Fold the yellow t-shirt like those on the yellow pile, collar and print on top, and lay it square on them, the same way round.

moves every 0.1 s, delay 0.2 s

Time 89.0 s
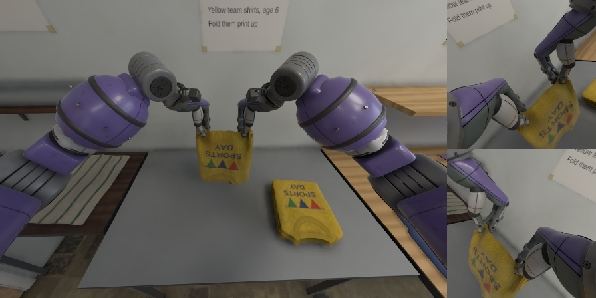C540 R517569350487599501467494594001t515534625i521550625m503550627r487547621e588558288 L486569350514599502467506406003t515466625i522448626m503448627r487453622e417555288 E500540

B493463494
L500500500 B492462493
B492461493
B492462493
B492462494
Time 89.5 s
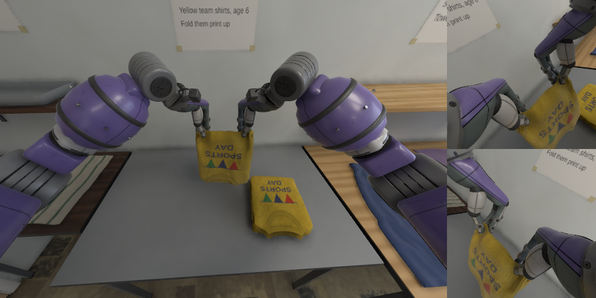C540 R517569350487599501467494594001t515534625i521550625m503550627r487547621e588558288 L486569350514599502467506406003t515466625i522448626m503448627r487453622e417555288 E500540

B492464494
B493465494
B493467494
B494468494
B494470495
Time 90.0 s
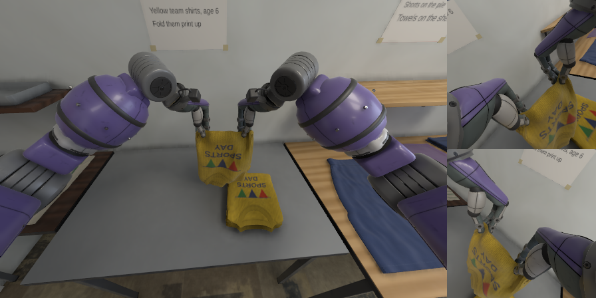C540 R517569350487599501467494594001t515534625i521550625m503550627r487547621e587558288 L486569350513599502467506406003t515466625i522448626m503448627r487453622e417555288 E500540

B494473495
B495477496
B496479496
B497483497
R500500500 B497486498
